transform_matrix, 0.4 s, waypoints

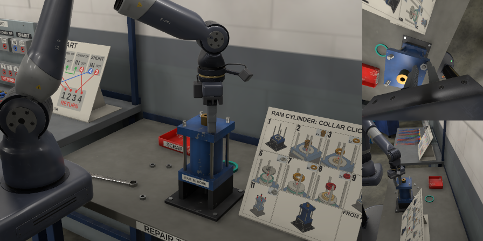R 366 -322 248, 0 -1 -100, -83 -56 1, 25. Base. Camera -528 -850 665, 77 53 -36, 57 -82 -2
matrix: 0.558 -0.830 -0.003 0.366 -0.830 -0.558 -0.008 -0.322 0.005 0.007 -1.000 0.248; gripper: 0.025
base: 0.000 0.000 0.000

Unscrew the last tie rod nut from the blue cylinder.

matrix: -0.171 -0.985 0.003 0.366 -0.985 0.171 -0.003 -0.322 0.002 -0.004 -1.000 0.249
